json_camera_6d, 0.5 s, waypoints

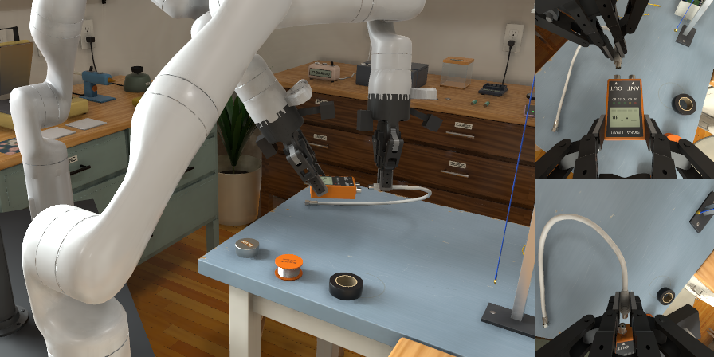R 214 -5 1027, -2 99 14, 5 14 -99, 11. L 88 -1 1017, 54 79 28, -6 37 -93, 49. Camera 514, 1 -93 -38
{"right": {"position": [0.214, -0.005, 1.027], "rotation": [0.999, 0.016, 0.051, 0.049, 0.142, -0.989], "gripper": 0.011}, "left": {"position": [0.088, -0.001, 1.017], "rotation": [0.838, -0.486, -0.249, -0.060, 0.371, -0.927], "gripper": 0.049}}

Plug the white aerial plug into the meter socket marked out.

{"right": {"position": [0.206, -0.005, 1.026], "rotation": [0.997, 0.057, -0.044, -0.051, 0.127, -0.991], "gripper": 0.000}, "left": {"position": [0.088, -0.001, 1.016], "rotation": [0.837, -0.487, -0.249, -0.060, 0.371, -0.927], "gripper": 0.040}}
